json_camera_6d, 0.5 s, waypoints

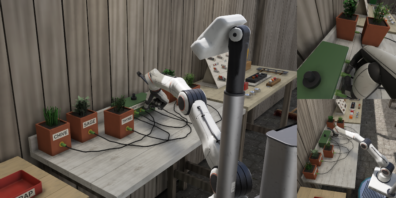R 0 61 1937, -41 77 49, 66 -12 74, 0, tips 20 54 153, 26 81 157, 9 64 89, -14 61 80, -32 60 72. Base. Camera 1573, 0 -95 -33
{"arm": {"position": [0.000, 0.061, 1.937], "rotation": [-0.628, -0.630, 0.457, 0.660, -0.119, 0.742], "gripper": 0.000, "thumb": [0.020, 0.054, 0.153], "index": [0.026, 0.081, 0.157], "middle": [0.009, 0.064, 0.089], "ring": [-0.014, 0.061, 0.080], "little": [-0.032, 0.060, 0.072]}, "base": [0.000, 0.000, 0.000]}

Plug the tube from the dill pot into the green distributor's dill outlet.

{"arm": {"position": [-0.002, 0.060, 1.937], "rotation": [-0.648, -0.627, 0.432, 0.631, -0.125, 0.765], "gripper": 0.000, "thumb": [0.028, 0.077, 0.140], "index": [0.031, 0.055, 0.140], "middle": [0.009, 0.064, 0.089], "ring": [-0.014, 0.061, 0.079], "little": [-0.031, 0.060, 0.073]}, "base": [0.000, 0.000, 0.001]}
